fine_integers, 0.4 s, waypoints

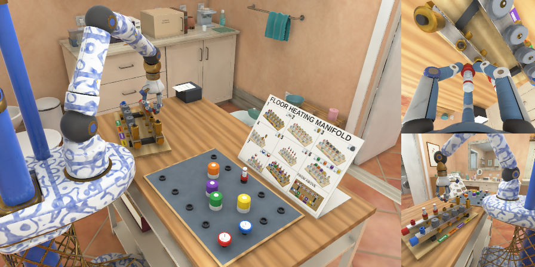R 437 249 142, -1 1 -100, -6 100 1, 22, tips 0 -19 146, 16 9 146, -17 10 147. Base. Camera -97 -944 801, 47 71 -52, 84 -54 1
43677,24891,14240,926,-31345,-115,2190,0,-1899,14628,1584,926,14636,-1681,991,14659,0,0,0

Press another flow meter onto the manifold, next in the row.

42807,27905,12936,1319,-31338,-181,738,0,-590,13987,-83,85,13737,-51,-79,13752,1,14,1
